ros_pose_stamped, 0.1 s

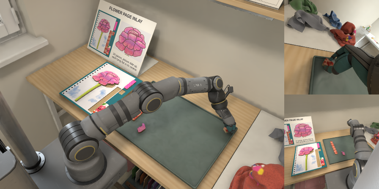R 571 -322 31, 19 -15 -97, -54 -84 2, 11, tips 13 22 104, 13 55 105, 5 36 59. Base. Camera -141 -419 845, 55 44 -71, 64 -77 1
pose: {position: {x: 0.5714, y: -0.3222, z: 0.0306}, orientation: {x: 0.952, y: -0.280, z: 0.115, w: 0.046}}
gripper: {position: 0.0110}
thumb: {thumb_x: 0.0127, thumb_y: 0.0223, thumb_z: 0.1041}
index: {index_x: 0.0127, index_y: 0.0553, index_z: 0.1053}
middle: {middle_x: 0.0053, middle_y: 0.0365, middle_z: 0.0592}
base: {forward: 0.0000, left: 0.0000, turn_left: 0.000}

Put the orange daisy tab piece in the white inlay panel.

pose: {position: {x: 0.5643, y: -0.2934, z: 0.0480}, orientation: {x: 0.957, y: -0.263, z: 0.116, w: 0.044}}
gripper: {position: 0.0000}
thumb: {thumb_x: 0.0128, thumb_y: 0.0252, thumb_z: 0.1035}
index: {index_x: 0.0129, index_y: 0.0522, index_z: 0.1046}
middle: {middle_x: 0.0052, middle_y: 0.0364, middle_z: 0.0587}
base: {forward: 0.0002, left: -0.0001, turn_left: 0.000}
